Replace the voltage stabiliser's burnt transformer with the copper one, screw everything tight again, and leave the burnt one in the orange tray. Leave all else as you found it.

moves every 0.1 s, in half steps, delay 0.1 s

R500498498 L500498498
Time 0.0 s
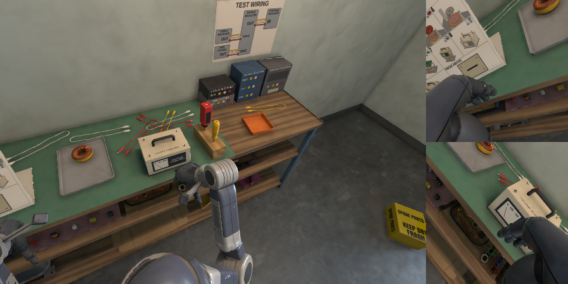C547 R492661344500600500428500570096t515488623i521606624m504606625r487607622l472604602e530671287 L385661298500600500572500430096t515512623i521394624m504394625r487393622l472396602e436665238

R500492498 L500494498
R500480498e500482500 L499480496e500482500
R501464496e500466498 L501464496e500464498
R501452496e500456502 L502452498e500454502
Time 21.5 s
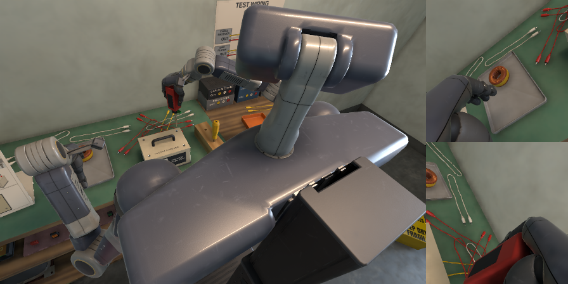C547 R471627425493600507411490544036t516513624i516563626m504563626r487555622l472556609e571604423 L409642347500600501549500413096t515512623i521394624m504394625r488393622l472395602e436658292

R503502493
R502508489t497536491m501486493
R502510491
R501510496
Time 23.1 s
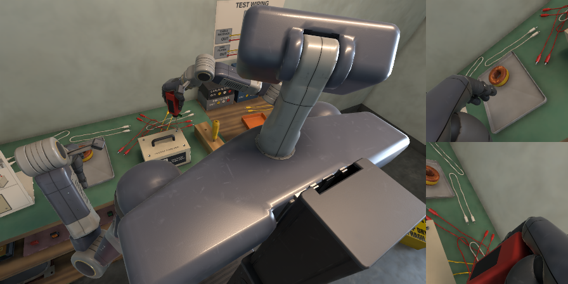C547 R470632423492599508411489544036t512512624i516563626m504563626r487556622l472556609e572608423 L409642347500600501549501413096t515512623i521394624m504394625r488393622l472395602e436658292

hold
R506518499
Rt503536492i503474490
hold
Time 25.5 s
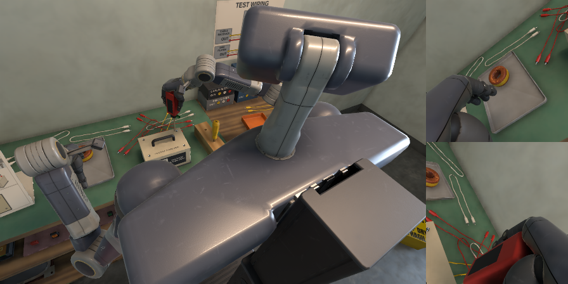C547 R470632423491599507411489544036t517514624i521565626m504564626r488555621l472556609e572609423 L409642347500600501549501413096t515512623i521394624m504394625r488393622l472395602e436658292

R504518501
hold
hold
R504520501
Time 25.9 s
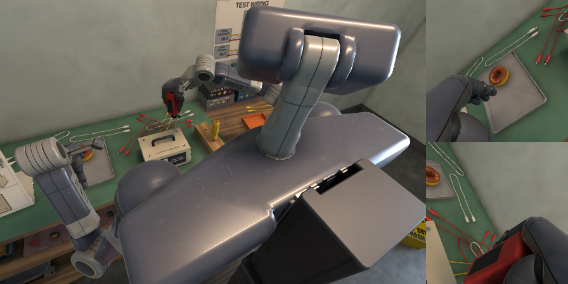C547 R470632423492599507411490544036t517513624i521564627m504564626r488555621l472556609e572608423 L409642347500600501549501413096t515512623i521394624m504394625r488393622l472395602e436658292

hold
hold
hold
hold
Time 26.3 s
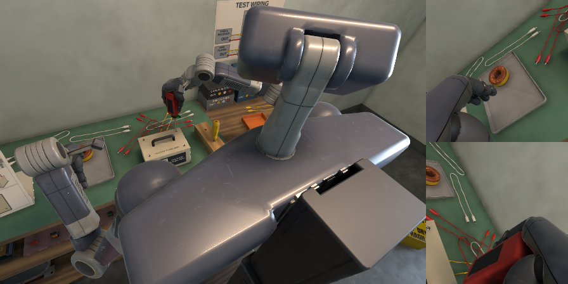C547 R471632423492599506411490544036t517513624i521564626m504564626r488555621l472556609e572608423 L409642347500600501549501413096t515512623i521394624m504394625r488393622l472395602e436658292

hold
R504502501
R504484501
R503472505
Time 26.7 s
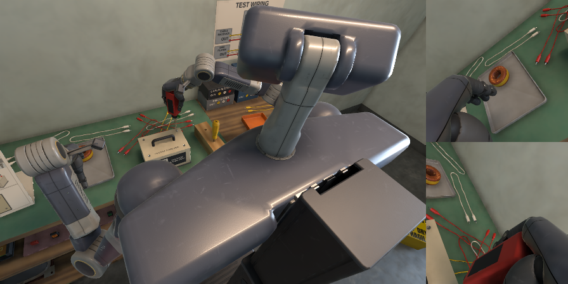C547 R471632423493600506411491544036t517513624i521564627m504564626r488555621l472556609e571608423 L409642347500600501549501413096t515512623i521394624m504394625r488393622l472395602e436658292

R506464507501502504500
R507476503
hold
R502496500
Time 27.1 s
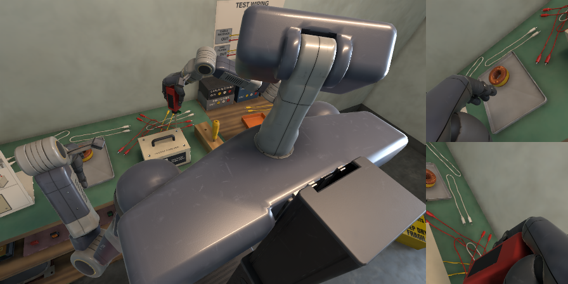C547 R471627425492599506411490545036t516513624i521564627m504564627r488555621l472556609e571606423 L409642347500600501549500413096t515512623i521394624m504394625r488393622l472395602e436658292

hold
R502498498
R503502495
R503508495
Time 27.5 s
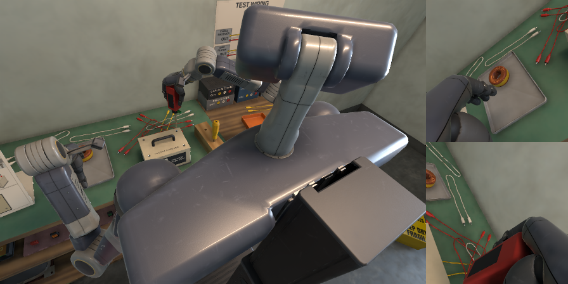C547 R471627425492599506411490545036t516513624i521564627m504564627r488555621l472556609e572606423 L409642347500600501549500413096t515512623i521394624m504394625r488393622l472395602e436658292

R504512497
R502512498
R502510500
R502510498
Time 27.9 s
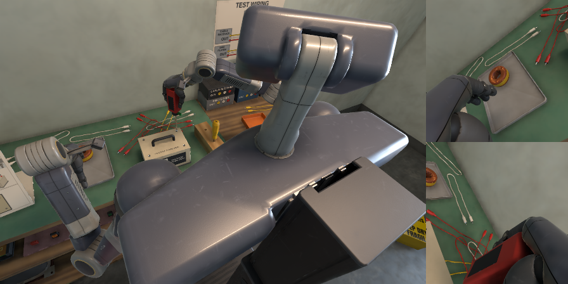C547 R471630424492599506411490545036t516513624i521564627m504564627r488555621l472556609e572608423 L409642347500600501549500413096t515512623i521394624m504394625r488393622l472395602e436658292

R504512497
R504510497
R504514499
R502516500
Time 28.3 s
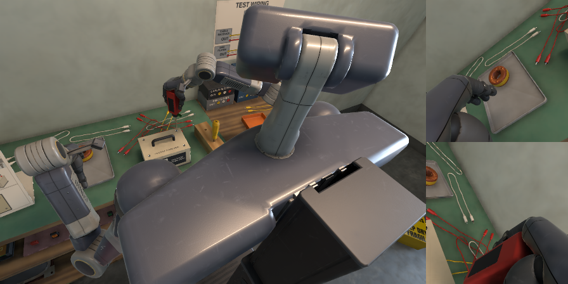C547 R471631424491599506411489545036t516513624i521564627m504564627r488555621l472556609e572609423 L409642347500600501549501413096t515512623i521394624m504394625r488393622l472395602e436658292

R502518502500500498500
hold
hold
hold
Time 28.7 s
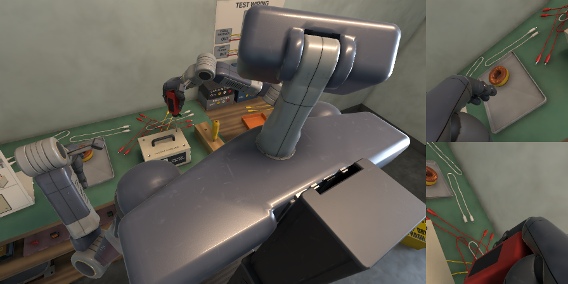C547 R471631424491599507411489545036t516513624i521564627m504564627r488555621l472556609e572609423 L409642347500600501549501413096t515512623i521394624m504394625r488393622l472395602e436658292

R504516499
hold
hold
R502516502
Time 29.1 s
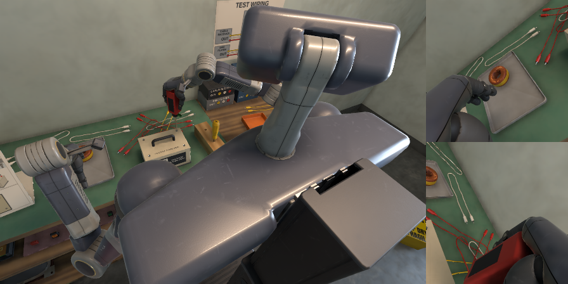C547 R471631424491599507411489545036t516513624i521564627m504564627r488555621l472556609e572609423 L409642347500600501549501413096t515512623i521394624m504394625r488393622l472395602e436658292

hold
hold
hold
hold
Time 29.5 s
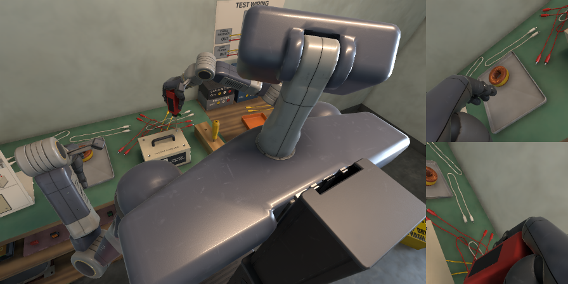C547 R471631424492599507411490545036t516513624i521564627m504563627r488555621l472556609e572609423 L409642347500600501549501413096t515512623i521394624m504394625r488393622l472395602e436658292

hold
R504518499
hold
R504518501
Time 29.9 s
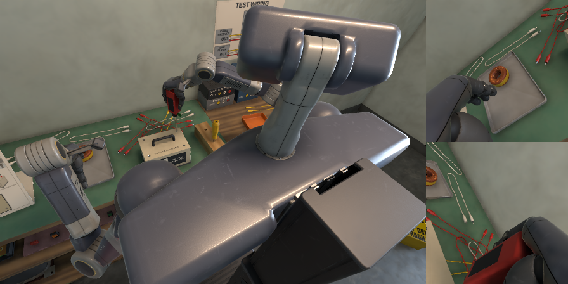C547 R471631424492599507411489545036t516513624i521564627m504564627r488555621l472556609e572609423 L409642347500600501549501413096t515512623i521394624m504394625r488393622l472395602e436658292

R504518501
hold
R504518499
hold
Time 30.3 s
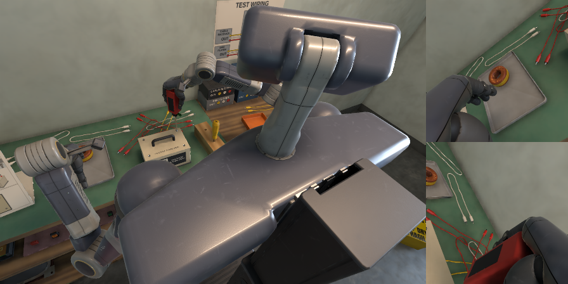C547 R471630424492599507411489545036t516513624i521564627m504563627r488555621l472556609e572609423 L409642347500600501549501413096t515512623i521394624m504394625r488393622l472395602e436658292

hold
hold
hold
hold
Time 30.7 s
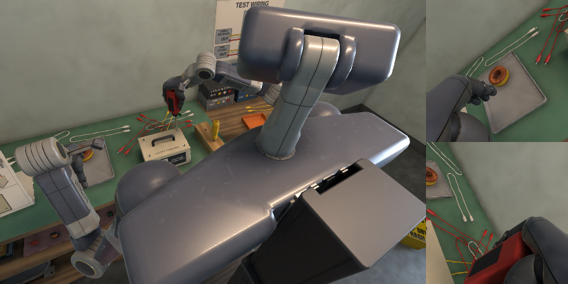C547 R471630424491599507411489545036t516513624i521564627m504564627r488555621l472556609e572609423 L409642347500600501549501413096t515512623i521394624m504394625r488393622l472395602e436658292

hold
hold
R502516502
hold
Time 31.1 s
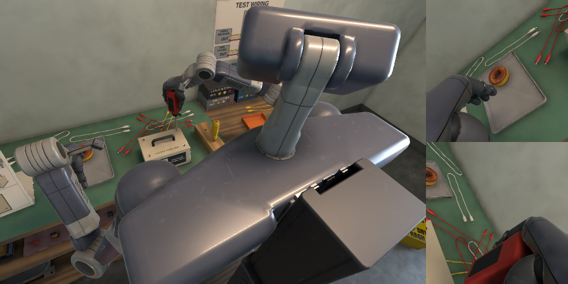C547 R471630424491599507411489545036t516513624i521564627m504564627r488555621l472556609e572609423 L409642347500600501549501413096t515512623i521394624m504394625r488393622l472395602e436658292

R504518499
hold
hold
hold
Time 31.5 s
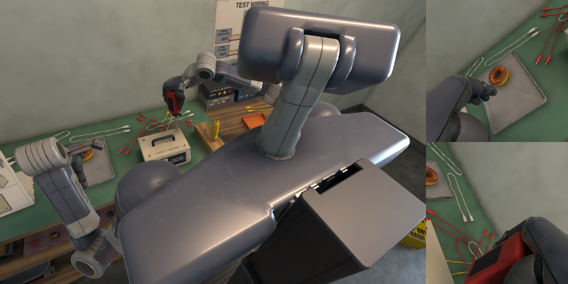C547 R471630424492599507411489545036t516513624i521564627m504564627r488555621l472556609e572609423 L409642347500600501549501413096t515512623i521394624m504394625r488393622l472395602e436658292

hold
hold
hold
hold
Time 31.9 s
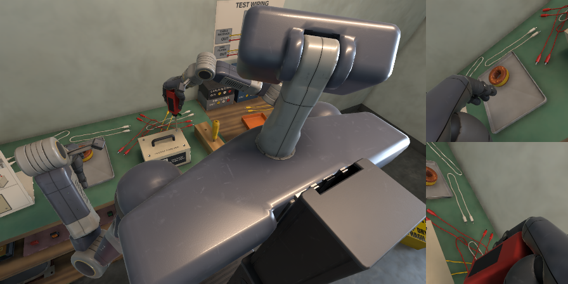C547 R471630424491599507411489545036t516513624i521564627m504564627r488555621l472556609e572609423 L409642347500600501549501413096t515512623i521394624m504394625r488393622l472395602e436658292

R504498501
R500478498
R482470489
R463470477
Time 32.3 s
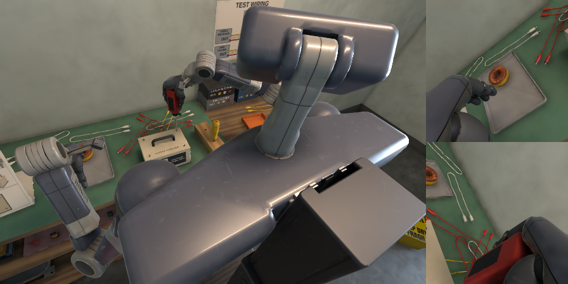C547 R471629424492600506411490545036t516513624i521564627m504564627r488555621l472556609e571608423 L409642348500600500549500413096t515512623i521394624m504394625r488393622l472395602e436658292

R443482469e442476495 L503498495500500500500
R431492463e429476490
R425498462e425486484
R427500462502498500500e427488480
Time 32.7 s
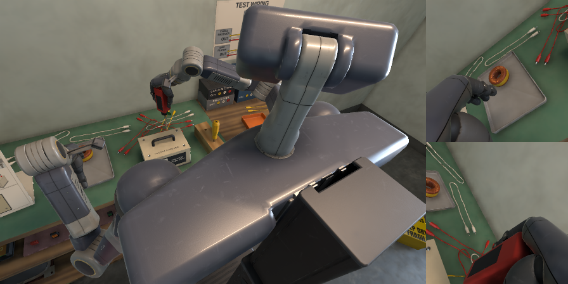C547 R457626417493600506411491545036t516513624i521564627m504564627r488555621l472556609e554602421 L409642347500600500549500413096t515512623i521394624m504394625r488393622l472395602e436658292

R431500463e428488476
R438498466e438490476
R450498473e451496477
R463498481e462496481
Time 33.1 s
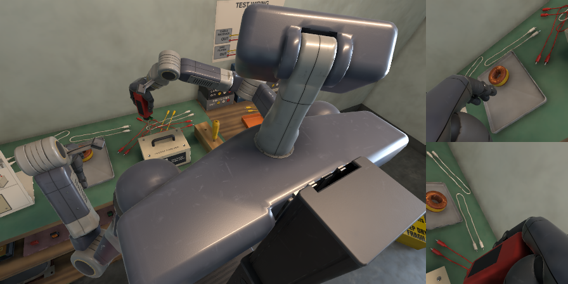C547 R441626410493600507411491544036t516513624i521564627m504564627r488555621l472556609e540600416 L409642347500600500549500413096t515512623i521394624m504394625r488393622l472395602e436658292

R484496489500500502500e480496490
R497496496e495502497
hold
hold
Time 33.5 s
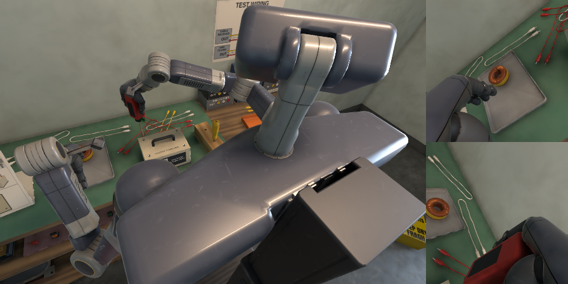C547 R437626408493599507411490544036t516513624i521564627m504564627r488555621l472556609e538600415 L409642347500600500548500413096t515512623i521394624m504394625r488393622l472395602e436658292

R504498497
hold
hold
R506498499
hold
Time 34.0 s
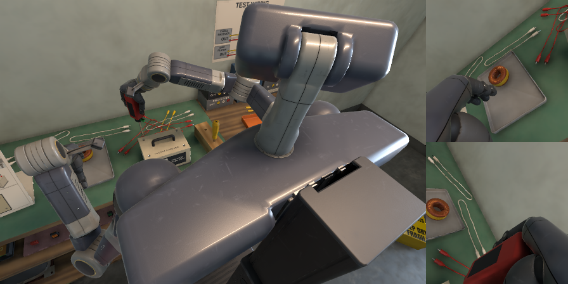C547 R438626408492599507411490544036t516513624i521564627m504564627r488555621l472556609e538600415 L409642347500600500549500413096t515512623i521394624m504394625r488393622l472395602e436658292

hold
hold
R504498497
R501502494
R500508492
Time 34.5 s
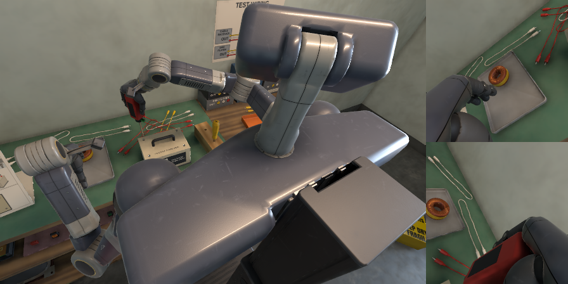C547 R438627408492599507411490544036t516513624i521564627m504564627r488555621l472556609e538601415 L409642347500600500549500413096t515512623i521394624m504394625r488393622l472395602e436658292

R501510494
R501510496
R504510497
R504510499
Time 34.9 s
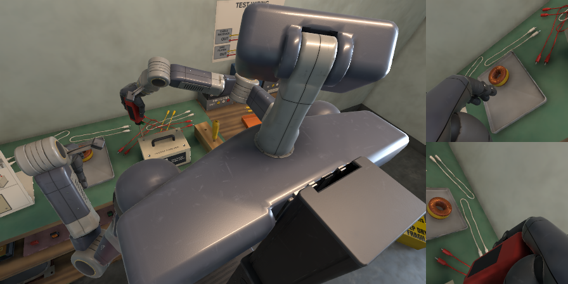C547 R437630407492599507411490544036t516513624i521564627m504564627r488555621l472556609e538602414 L409642347500600500549500413096t515512623i521394624m504394625r488393622l472395602e436658292

R504510501
R504510499
R504510497
R504514499
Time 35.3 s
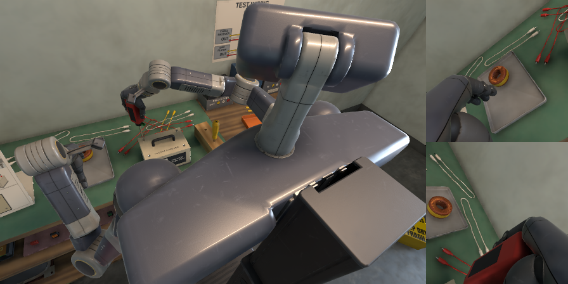C547 R437631407492599507411489544036t516513624i521564627m504564627r488555621l472556609e538603415 L409642347500600500548500413096t515512623i521394624m504394625r488393622l472395602e436658292

R502516500
hold
R504518501
R504520501
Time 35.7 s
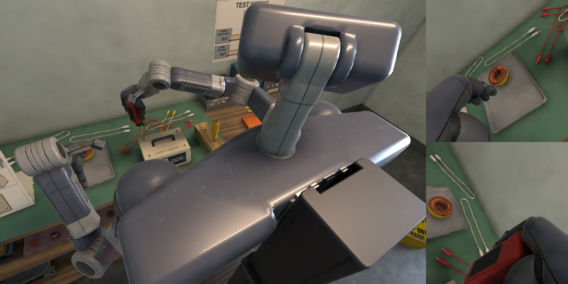C547 R437631407492599508411489544036t516513624i521564627m504564627r488555621l472556609e538603414 L409642347500600500548500413096t515512623i521394624m504394625r488393622l472395602e436658292

hold
hold
hold
hold
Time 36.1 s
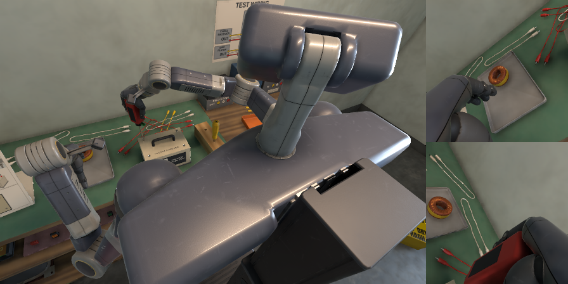C547 R437631407492599508411489544036t516513624i521564627m504564627r488555621l472556609e538604414 L409642347500600500548500413096t515512623i521394624m504394625r488393622l472395602e436658292

hold
R504520501
hold
hold
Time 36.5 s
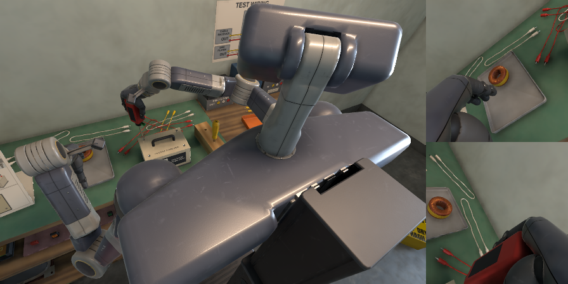C547 R437631407492599508411489544036t516513624i521564627m504564627r488555621l472556609e538603414 L409642347500600500549500413096t515512623i521394624m504394625r488393622l472395602e436658292

hold
hold
R504520501
hold
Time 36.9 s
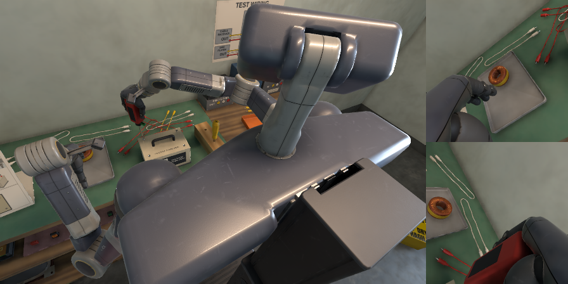C547 R437631407492599507411489544036t516513624i521564627m504564627r488555621l472556609e538603414 L409642347500600500549500413096t515512623i521394624m504394625r488393622l472395602e436658292

hold
hold
hold
hold
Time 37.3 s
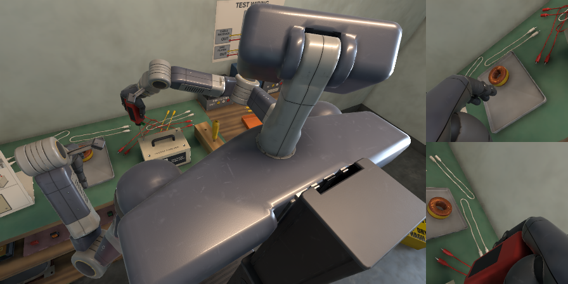C547 R437631407491599508411489544036t516513624i521564627m504564627r488555621l472556609e538603414 L409642347500600500549500413096t515512623i521394624m504394625r488393622l472395602e436658292

hold
hold
hold
hold
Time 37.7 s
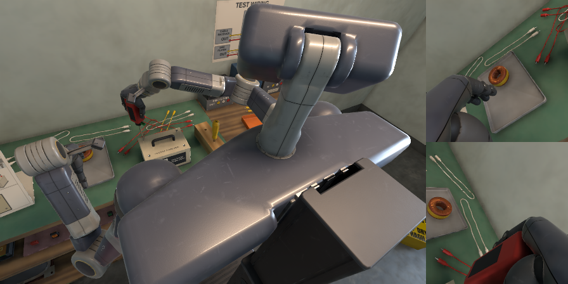C547 R437631407491599508411489544036t516513624i521564627m504564627r488555621l472556609e538603414 L409642347500600500549500413096t515512623i521394624m504394625r488393622l472395602e436658292

hold
R504520499
hold
hold
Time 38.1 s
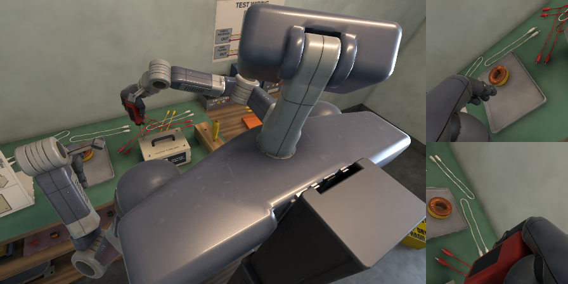C547 R437631407492599508411489544036t516513624i521564627m504564627r488555621l472556609e538603414 L409642347500600500549500413096t515512623i521394624m504394625r488393622l472395602e436658292

hold
R504522501
hold
hold
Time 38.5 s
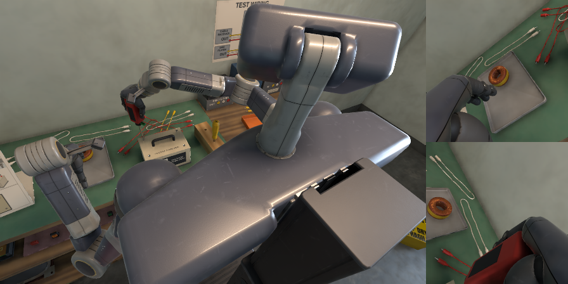C547 R437631407491599508411489544036t516513624i521564627m504564627r488555621l472556609e538603414 L409642347500600500549500413096t515512623i521394624m504394625r488393622l472395602e436658292

hold
hold
hold
hold
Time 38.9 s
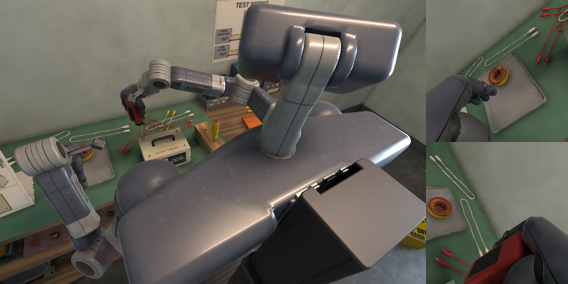C547 R437631407491599507411489544036t516513624i521564627m504564627r488555621l472556609e538603414 L409642347500600500549500413096t515512623i521394624m504394625r488393622l472395602e436658292

hold
hold
R504500499 L479500488e489492478
R505480497 L456500476e483482455
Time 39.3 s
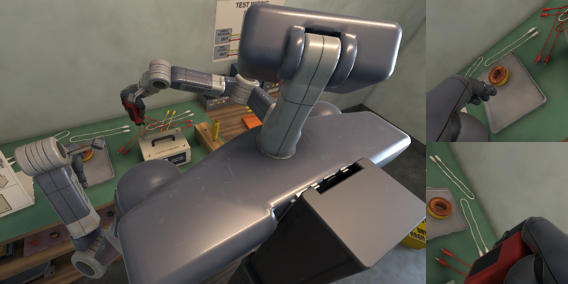C547 R437630407492599507411489544036t516513624i521564627m504564627r488555621l472556609e538603414 L409642347500600500548500412096t515512623i521394624m504394625r488393622l472395602e436658292

R517472472 L447498470e483476444
R531472443 L451496467e487472446
R543484428 L461496469e491476453
R544494426498502500500 L473498479e492480463
